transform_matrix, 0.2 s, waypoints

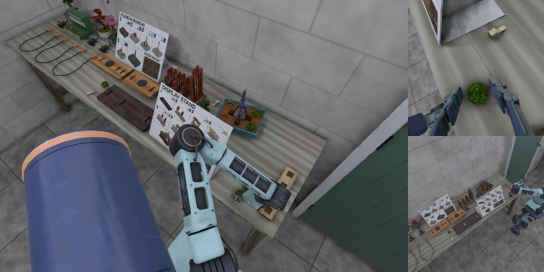R 380 97 34, 14 48 -87, 96 -26 1, 58. Base. Camera -15 -9 1026, 45 35 -82, 60 -80 -1
matrix: 0.226 0.964 0.138 0.380 0.838 -0.265 0.477 0.097 0.497 0.008 -0.868 0.034; gripper: 0.058
base: 0.000 0.000 0.000

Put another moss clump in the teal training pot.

matrix: 0.228 0.964 0.136 0.380 0.840 -0.265 0.474 0.097 0.493 0.007 -0.870 0.034; gripper: 0.017
